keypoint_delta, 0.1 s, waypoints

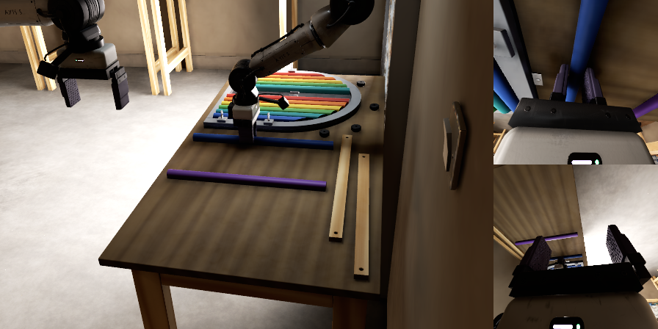R -309 371 910, 0 100 0, -97 0 24, 94. L -32 645 1262, 0 100 0, -24 0 -97, 25. Base. Camera 669, -3 50 86, 100 6 0

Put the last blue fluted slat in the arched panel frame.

L501500501505499522493500474 B500500500
